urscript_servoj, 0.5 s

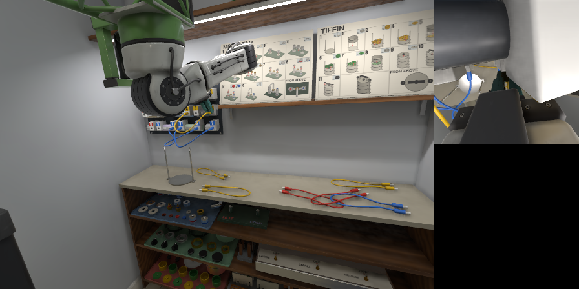R joints 27 106 -92 106 83 -96 74, 899 109 378, 32 -28 -90, 1 -95 30, 14. Torso joints 463. Base. Camera -94 -295 476, 90 34 -26, 33 -94 -7
servoj([0.4748, 1.8463, -1.6113, 1.8493, 1.4439, -1.6757, 1.2966])
rq_move(218)
set_torso([0.463])
set_base([0.000, 0.000, 0.0000])

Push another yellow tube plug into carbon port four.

servoj([0.4678, 1.8383, -1.6232, 1.8191, 1.3997, -1.6623, 1.3100])
rq_move(255)
set_base([0.000, 0.000, -0.0004])
